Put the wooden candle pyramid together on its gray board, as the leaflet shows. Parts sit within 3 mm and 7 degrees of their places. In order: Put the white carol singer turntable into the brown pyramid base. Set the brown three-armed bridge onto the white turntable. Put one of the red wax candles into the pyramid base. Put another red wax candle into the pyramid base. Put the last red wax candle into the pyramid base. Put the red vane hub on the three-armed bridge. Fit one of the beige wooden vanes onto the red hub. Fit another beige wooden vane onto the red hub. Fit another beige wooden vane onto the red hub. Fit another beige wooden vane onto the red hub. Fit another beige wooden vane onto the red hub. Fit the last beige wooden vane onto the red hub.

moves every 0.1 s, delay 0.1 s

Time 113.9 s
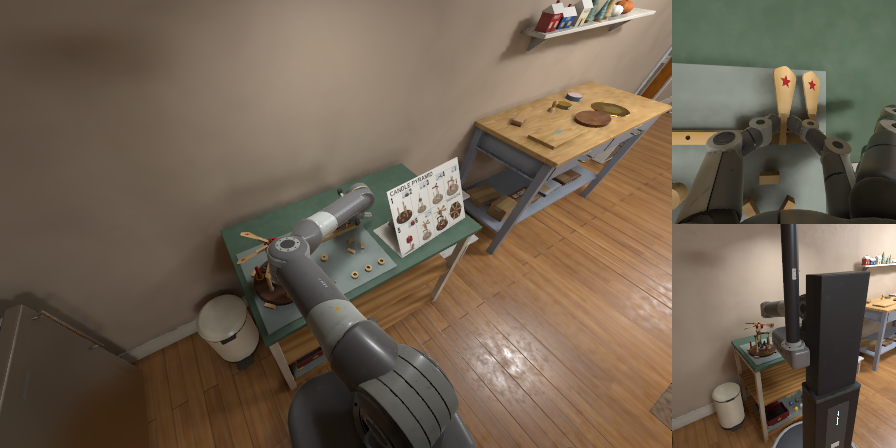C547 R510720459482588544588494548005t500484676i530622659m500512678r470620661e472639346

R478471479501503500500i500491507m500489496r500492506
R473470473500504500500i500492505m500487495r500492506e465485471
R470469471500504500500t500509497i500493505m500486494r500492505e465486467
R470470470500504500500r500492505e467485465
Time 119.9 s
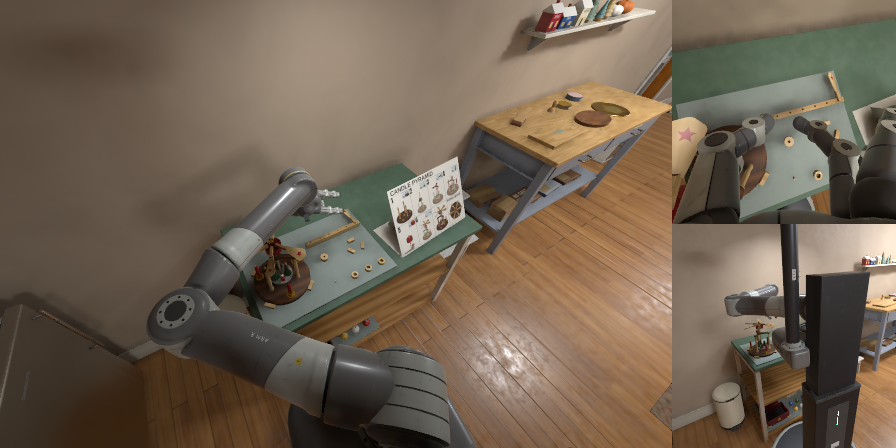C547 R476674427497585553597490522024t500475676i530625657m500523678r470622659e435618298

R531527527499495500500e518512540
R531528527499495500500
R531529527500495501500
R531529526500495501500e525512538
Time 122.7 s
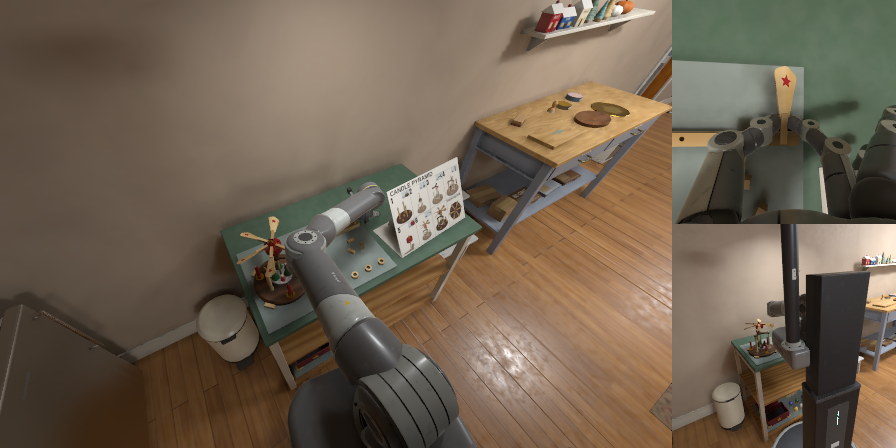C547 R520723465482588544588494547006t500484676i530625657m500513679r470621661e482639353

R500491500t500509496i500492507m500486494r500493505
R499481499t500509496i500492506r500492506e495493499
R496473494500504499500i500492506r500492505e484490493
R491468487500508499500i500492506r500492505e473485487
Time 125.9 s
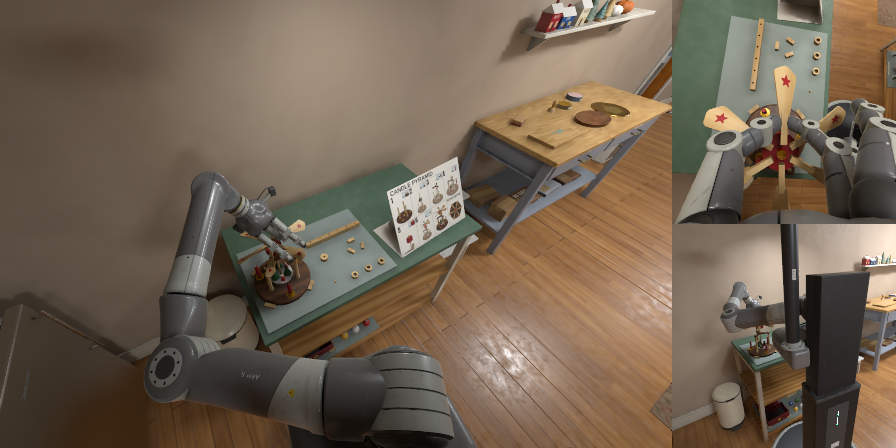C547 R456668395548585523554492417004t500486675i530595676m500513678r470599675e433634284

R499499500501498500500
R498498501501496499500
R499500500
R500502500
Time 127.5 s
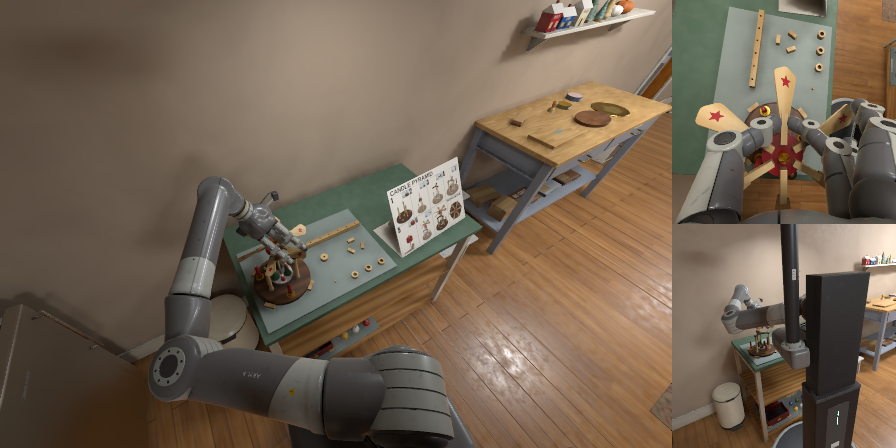C547 R456673396546586521555491417004t500486675i530595676m500513678r470599675e433636285

hold
hold
R501500500
hold
R501500499500501500500
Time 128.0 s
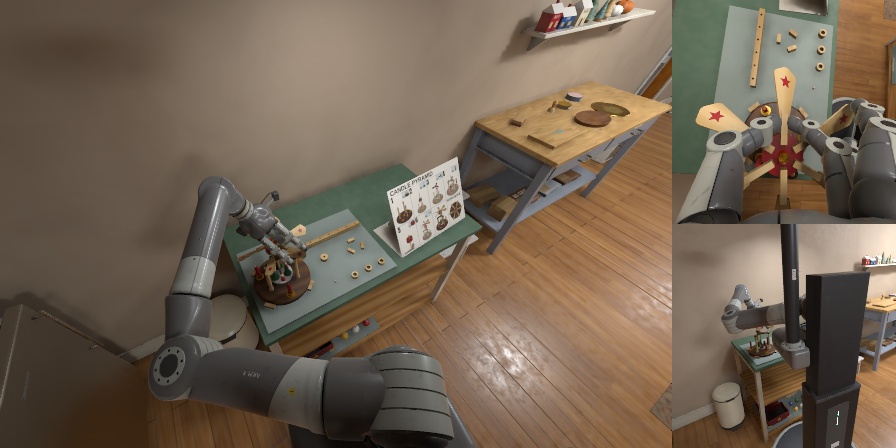C547 R456673396545586522555492417004t500486675i530595676m500513678r470599675e433636285

R501500499500502500500
R501500500500502500500
R501500500500502499500
R501500500500502499500
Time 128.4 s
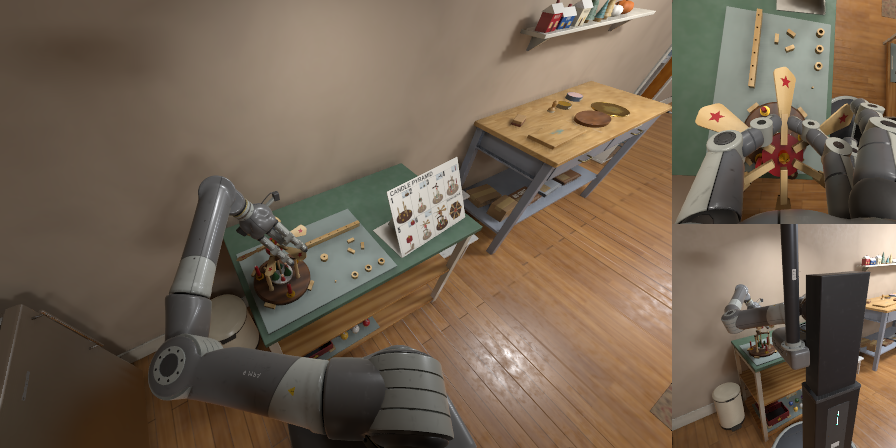C547 R457673396546586521553492416004t500486675i530595676m500513678r470599675e433636285

R501500500500502500500
hold
R500500500500502500500
R500500499
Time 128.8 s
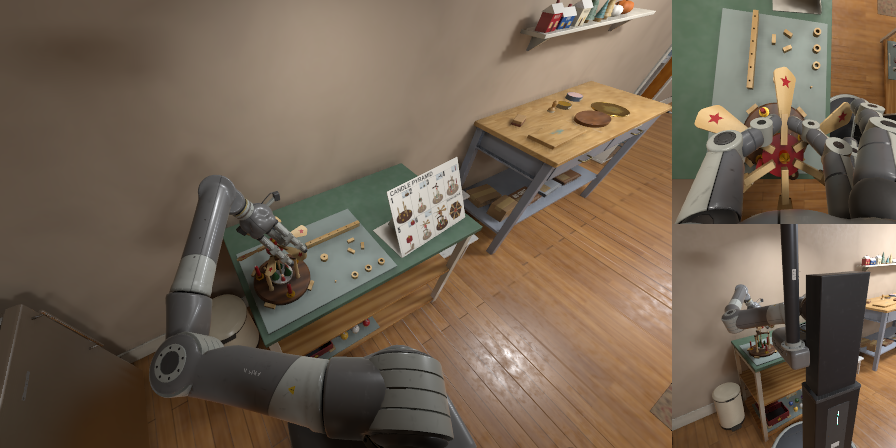C547 R457673395547586519551492414004t500486675i530595676m500513678r470599675e433636286

R501500499500502500500
hold
hold
hold
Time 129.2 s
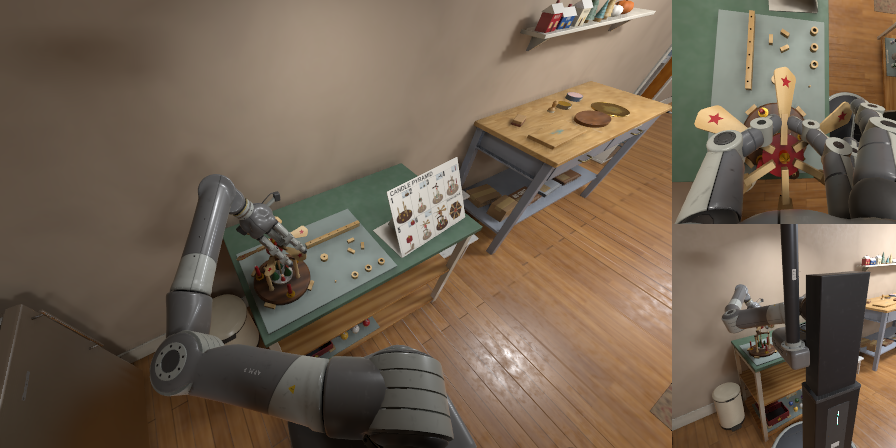C547 R457673395547586518548492413004t500486675i530595676m500513678r470599675e433635287

R500501500t500504498m500493497
Rt500499500m500499500
Rt500499500m500501500
Rt500497500m500503500
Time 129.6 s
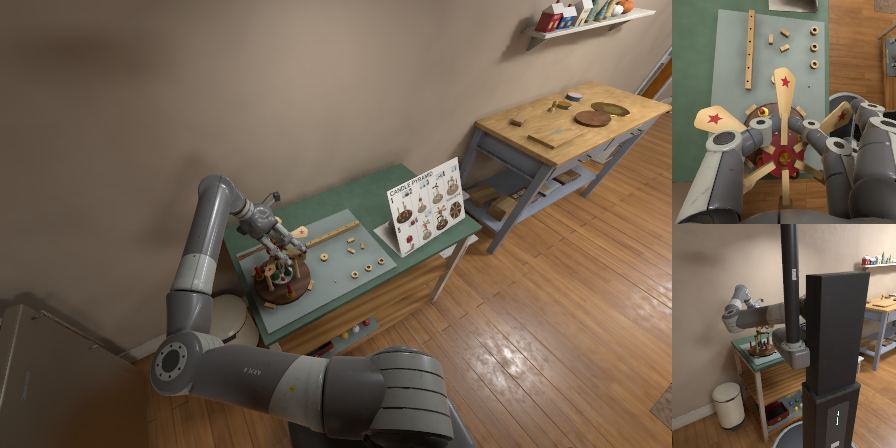C547 R457674395547586518548492413006t500484675i530595676m500513678r470599675e433636287

R500500500t500496500m500504500
R500498500t500492500i500508496m500508500r500507496
R500490500i500516491r500514491
R500481500i500517490r500515491
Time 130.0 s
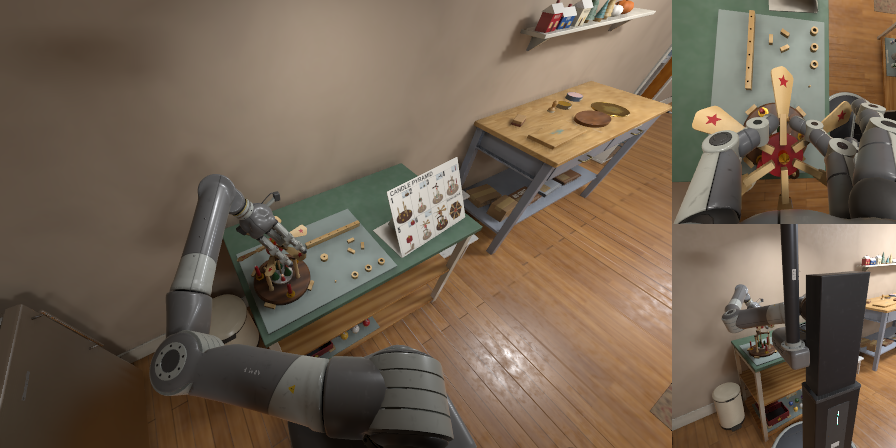C547 R457672395547586518548492413019t500478675i530602673m500520678r470605672e433634287

R499474499501501499500i500516490r500514490
R496470498502502498500i500513491r500513490e499489501
R487465495505504495500i500510492r500510492e499491498
R479461491507506492500i500508494r500507494
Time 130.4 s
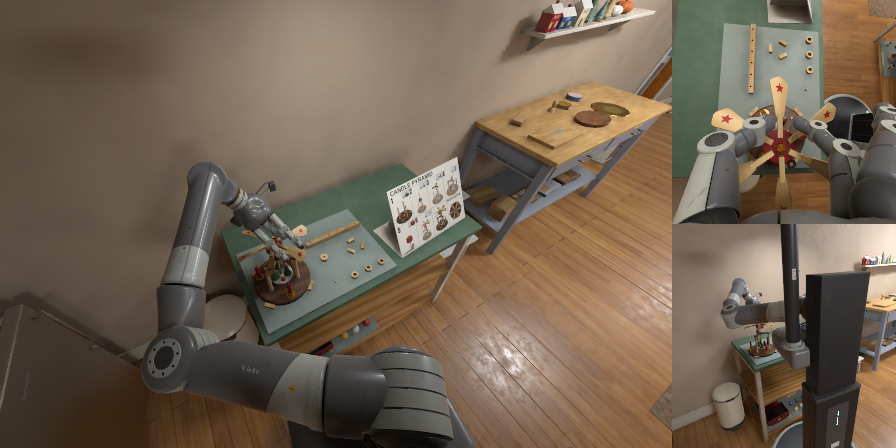C547 R456661395550584519546493412023t500476676i530618662m500522678r470620661e432630287

R473461489508506492500i500505496
R471466489507506494500
R476476492505505495500r500502498
R483487495503503496500r500503497
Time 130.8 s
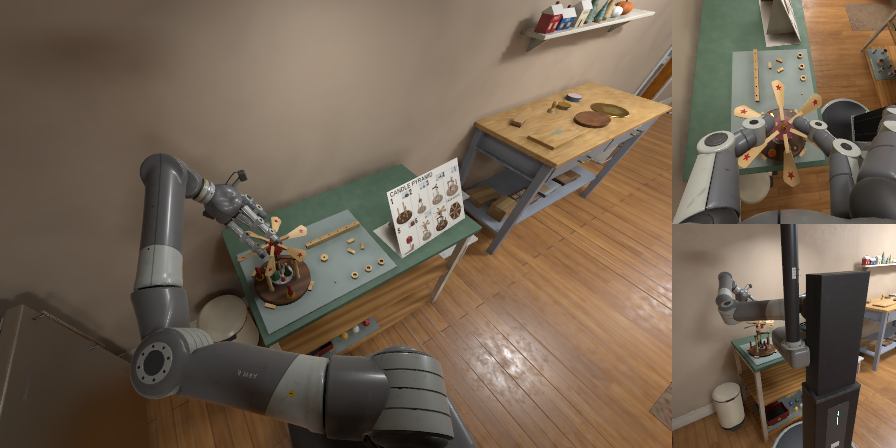C547 R444645390560576523538499407023t500476675i530624657m500522678r470622659e432625285

R491495498
hold
Rr500504496
hold
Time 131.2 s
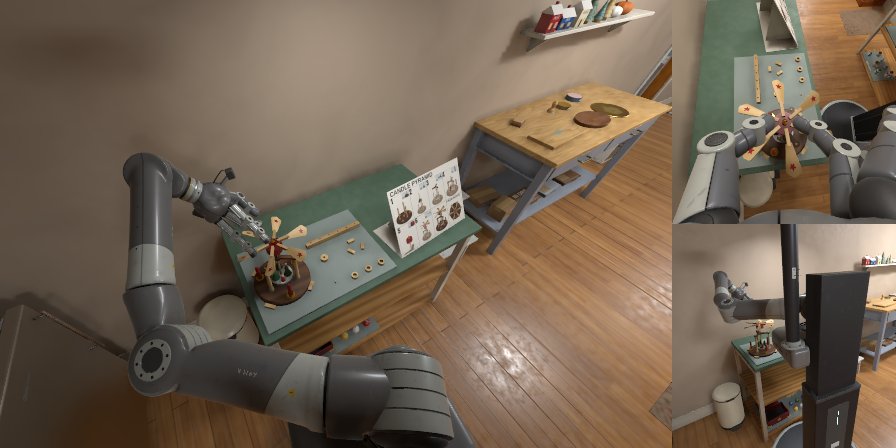C547 R441643389563574524536500407023t500476675i530624657m500522678r470622660e432623285

hold
hold
hold
hold
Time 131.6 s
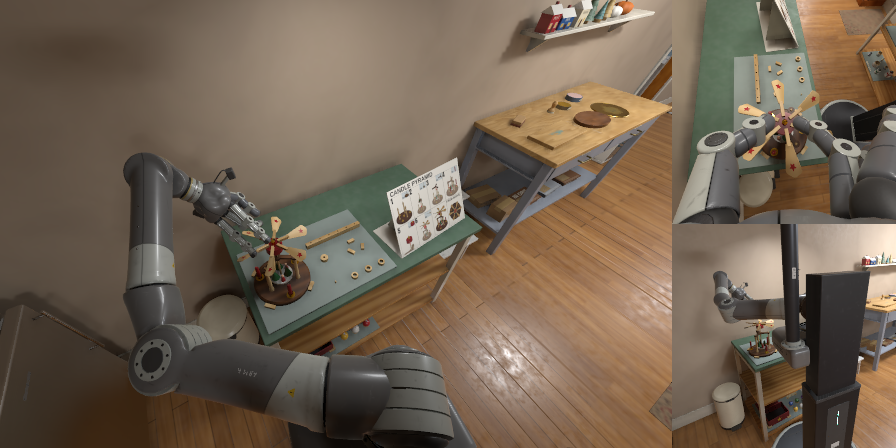C547 R441643389563574524536499407023t500476675i530624657m500522678r470622659e432623285

hold
hold
hold
hold
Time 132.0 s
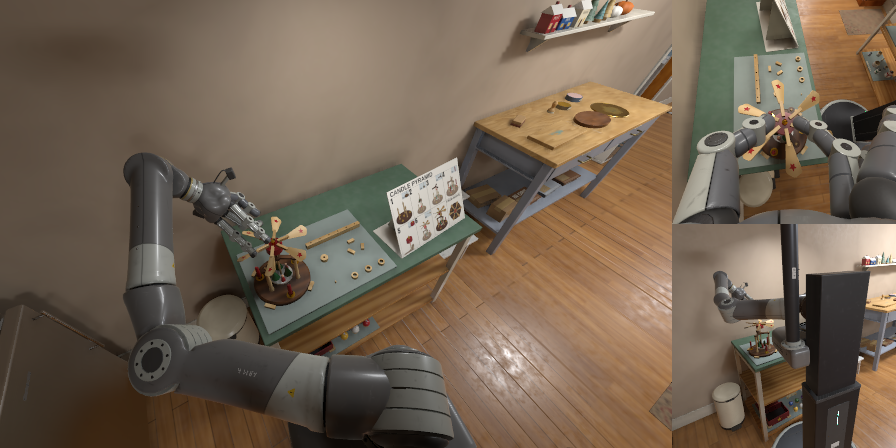C547 R441643389563574524536499407023t500476675i530624657m500522678r470622659e432623285

done
